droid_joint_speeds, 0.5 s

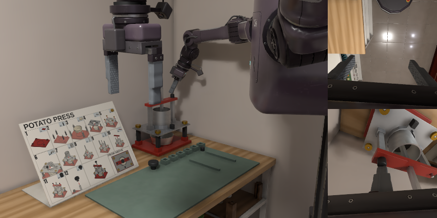R joints 72 81 -82 39 -61 21 58, 435 -757 264, 43 -3 -90, 9 100 1, 0. L joints 167 51 -144 123 -81 41 -165, 378 277 482, 0 0 -100, -78 62 0, 110. Torso joints 928. Base. Camera 232 876 615, 14 -96 -26, -99 -14 -1

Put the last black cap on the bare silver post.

[0.01, -0.02, 0.00, -0.03, -0.01, 0.00, -0.01, 1.00, 0.00, 0.00, 0.00, 0.00, 0.00, 0.00, 0.00, 0.00, 0.000, 0.000, 0.000, 0.000]
